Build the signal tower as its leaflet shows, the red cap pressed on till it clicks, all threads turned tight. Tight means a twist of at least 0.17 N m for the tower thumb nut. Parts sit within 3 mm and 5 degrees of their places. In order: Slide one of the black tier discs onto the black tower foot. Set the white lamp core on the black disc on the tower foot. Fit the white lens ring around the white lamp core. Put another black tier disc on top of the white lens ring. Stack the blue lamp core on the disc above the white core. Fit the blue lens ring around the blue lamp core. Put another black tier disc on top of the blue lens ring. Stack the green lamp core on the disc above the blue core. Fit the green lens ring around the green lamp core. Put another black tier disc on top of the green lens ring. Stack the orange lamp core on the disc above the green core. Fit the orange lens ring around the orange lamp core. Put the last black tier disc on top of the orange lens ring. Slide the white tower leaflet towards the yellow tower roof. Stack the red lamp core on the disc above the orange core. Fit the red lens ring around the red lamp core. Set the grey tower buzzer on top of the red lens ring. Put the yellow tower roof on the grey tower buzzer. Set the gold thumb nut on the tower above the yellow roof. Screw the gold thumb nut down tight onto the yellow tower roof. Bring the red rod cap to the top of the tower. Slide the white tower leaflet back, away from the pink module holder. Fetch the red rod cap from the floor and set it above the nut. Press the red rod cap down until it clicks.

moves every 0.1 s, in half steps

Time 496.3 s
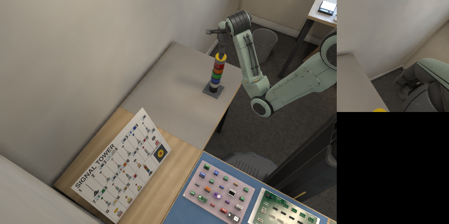C558 R556706463499600500507500600102t520498649i527618650m505619650r484619646e597714391

R422514434500468500500t500511500i500490500m500489500r500489500
R419516431498466501500t499511500i500490500m500489500r500489500
R419516431499466503500t499511500i500489500m500489500r500489500
R420518433499468503500t500512500i500489500m500489500r500489500
R419516431499468503500t500511500i500489500m500489500r500489500
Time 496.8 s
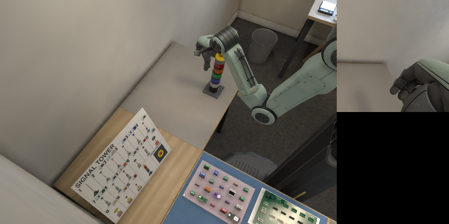C558 R535710445500600500477500597067t519515649i527601650m505602650r484602646e597715383

R417514430499470503500t500509500i500489500m500489500r500489500
R417512430498470501500t500508500i500489500m500489500r500489500
R417508430498472501500t500498500i500499500m500499500r500495500
R417504430499474503500t501503499i500497499m500499499r500495500
R417502430499476503500t500499500i500497500m500498500
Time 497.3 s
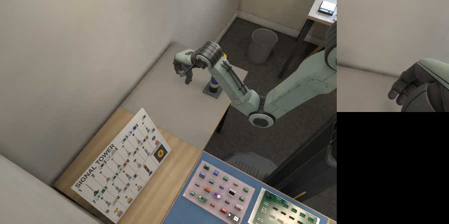C558 R512713425499600500451500587050t519523649i527591650m505592650r484589646e591714379

R417502430498476501500t500503500i500495500m500495500
R417502430498476501500t500502500i500496500
R417500431498478501500i500499500m500499500
R417498430498478501500t500507499i500497499m500499499
R417498430501478502500t500499500i500501500m499500500
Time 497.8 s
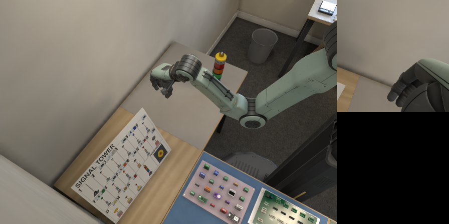C558 R489713406500600500434501575040t520527648i527586650m505587650r484587646e578710376

R417500430501478502500t500502500i500498500m500499500
R419502431498478501500t500498501i500501501
R421504434498480501500t500501500
R431510443501482502500t500499500m500499500
R449516458501486502500t500499500
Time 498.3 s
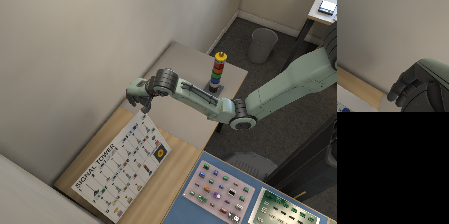C558 R468715387501600500420500561039t520528648i527586650m505586650r484587646e566704371

R469514476499492503500
R486506492
R498502501
R501500502
hold
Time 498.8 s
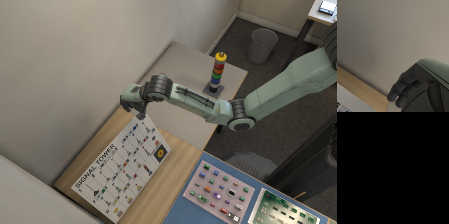C558 R464717384500600500418500558040t519527649i527586650m505586650r484587646e565704370

R500512500t500503500i500495499m500497500r500496500
R500532500t500504500i500493499m500496500r500494500
R503546501t500504500i500494500m500495500
R501548502t500504500i500496500m500495500r500494500
R500542500t500504500i500496500m500496500r500494500
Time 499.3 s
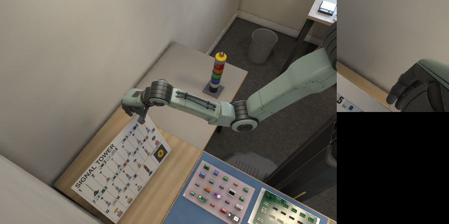C558 R464725384500600500418500558030t520531649i527579650m505581650r484581646e569706370

R500530500i500495500m500495500r500494500
R500516500t500504500m500495500r500494500
Rt500504500i500496500m500495500r500494500
Rt500504500i500495500m500495500r500494500
Rt500504500i500495500m500495500r500494500
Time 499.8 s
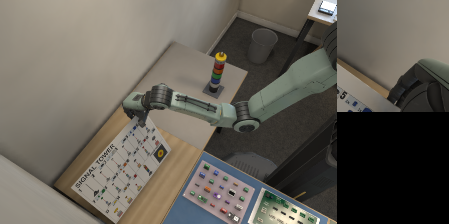C558 R464730384500600500418500558017t520537649i527573650m505573650r484571646e570706370

Rt500504500i500495500m500495500r500494499
Rt500504500i500495500m500495500r500497499
Rt499504500i500495500m500495500r500500499
Rt499504500i500495500m500495500r500501500
Rt500505500i500495500m500495500
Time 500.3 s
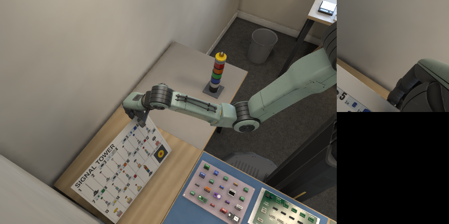C558 R464730384500600500418500558004t519542649i527565650m505566650r484568645e570706370

Rt501506498i500496498m500499499
Rt502519493i499489495m500497497r500497499
R503500507500498500500t504531486i499483491m501493495r500496498
R504496520t504532485i499481491m501491495r501495498
R506494538500494500500t504531486i499481491m501491496
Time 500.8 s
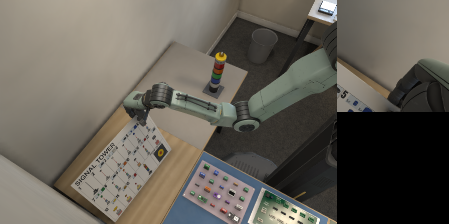C558 R464730386500600500418500557000t520546647i527564649m506564649r484566645e571707371

R510494554500490500500
R514498570501486502500i501480491r500497499
R516498580501484502500
R518498583500482500500
R516498584501482502500
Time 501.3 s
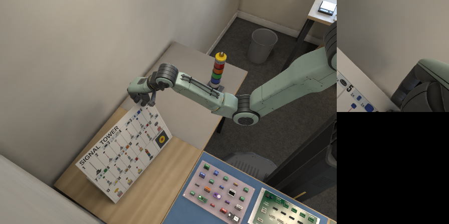C558 R468729405500600499411501545000t520547647i522565649m506563649r484563644e573707379

R516500586501482502500t503528487i504478490r500499500
R518500585503482501500
R516500580503482501500
R514500568501484502500t500528488i502477490r500499500
R510500554501488502500
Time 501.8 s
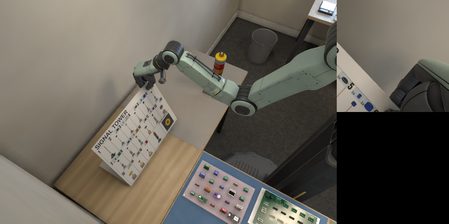C558 R472729425500600499405500531000t522548647i524565650m506563648r484562644e574706390

R509500539503492501500
R505500524503494501500
Rt498527487r500498499
R501500502
hold
hold
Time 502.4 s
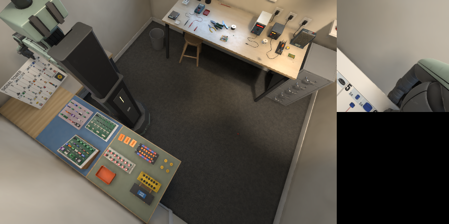C570 R199762474500600500403500526000t523548647i528565650m506563649r484562644e299738434

R500500500501520502500t498514495i499488496m500496499r500499500
R500502500501536502500t500500501i500499500m500499500r501500500
R499502498501526502500t501500500i500501500m500501500r500500499
R499502498t501500500i500502500r500499499
R500504500t501501499m500501499r500499499
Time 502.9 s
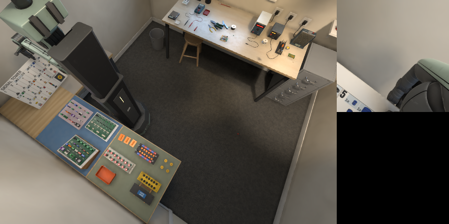C570 R199762474500600499409500542002t522544648i528566650m506565650r484566645e300739432

R500504500502500499500i500502500r500499499
R500496500t500497499i500505500m500505499r500504499
R500486500t499491500i500509500m500511500r500511500
R498470501t498485500i500511500m500515500r500510499
R500456500t498486501i500512500m500514501r501515500
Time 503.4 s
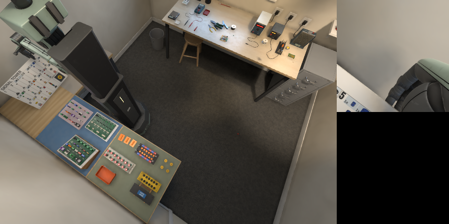C570 R199760474500600500409500542014t522539648i528573650m506573649r483573645e299738432

R500448500t498488501i499512500m500512501r500513501
R500452500t499489501i499512500m500510501r500513501
R500470500t499489500i500511499m500510500r500511501
Rt500489500i500511500m500511500r500511500
R500500500t500488500i500511500m500511500r500511500
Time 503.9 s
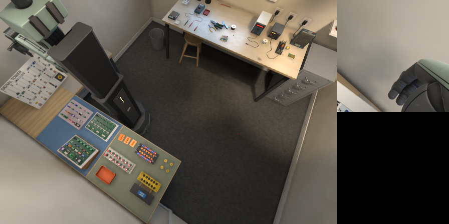C570 R199750474500600500409500542055t519519649i527593650m506593650r484593645e295736434

Rt500488500i500511500m500511500r500511500
Rt500488500i500511500m500511500r500511500
Rt500489500i500511500m500511500r500511500
Rt500489500i500511500m500512500r500511500
Rt500489500i500511500m500511500r500511500
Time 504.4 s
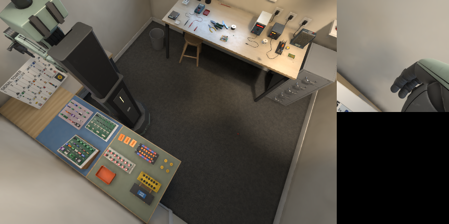C570 R199750474500600500409500542091t519501649i527610650m505610650r484611645e295736434

Rt500489499i500509500m500511500r500511500
Rt500490499i500511499m500511500r500511500
Rm500508500r500508500
Rr500505500
hold
